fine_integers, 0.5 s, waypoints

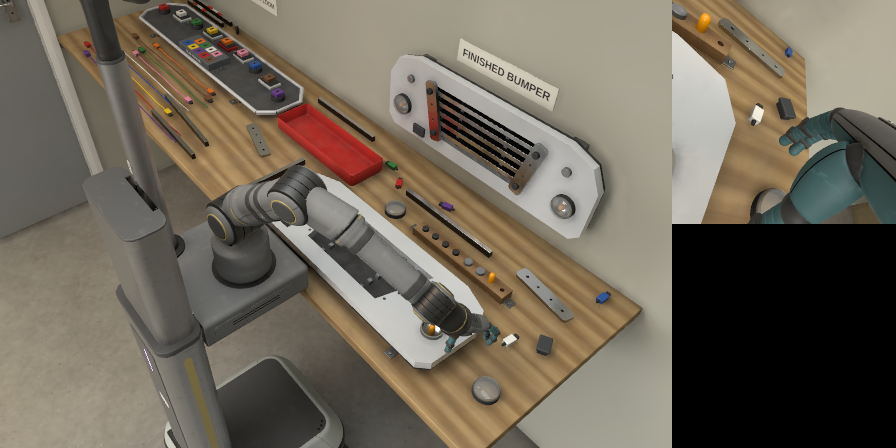R 303 -482 102, 0 1 -100, 92 -39 0, 76, tips 13 -6 104, 20 83 106, 6 83 105. Base. Camera -357 -882 1162, 44 56 -70, 79 -62 0
30329,-48210,10183,-26122,-17329,-147,7576,1253,-569,10429,1979,8273,10555,563,8261,10500,0,0,0

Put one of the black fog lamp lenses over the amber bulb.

29124,-54440,10105,-27157,-15829,-102,7669,1213,-554,10382,1971,8373,10542,557,8407,10485,-40,-33,-3
